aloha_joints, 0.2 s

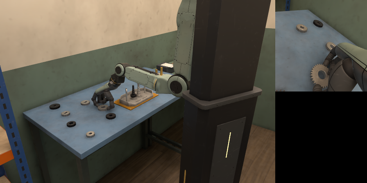R joints -26 -2 98 13 -63 -9, 467 270 -5, -12 8 -99, 81 59 -5, 34, tips 21 20 134, 21 94 133, 8 52 89, -13 49 80. Torso joints 778. Base. Camera -642 552 593, 83 -37 -40, -42 -91 -2
[-0.462, -0.039, 1.714, 0.230, -1.108, -0.160, 0.29, 0.021, 0.020, 0.134, 0.021, 0.094, 0.133, 0.008, 0.052, 0.089, -0.013, 0.049, 0.080, 0.778, 0.000, 0.000, 0.000]

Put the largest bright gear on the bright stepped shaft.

[-0.464, -0.036, 1.700, 0.227, -1.107, -0.160, 0.15, 0.022, 0.035, 0.132, 0.023, 0.078, 0.131, 0.008, 0.052, 0.085, -0.013, 0.049, 0.076, 0.778, 0.000, 0.000, -0.001]
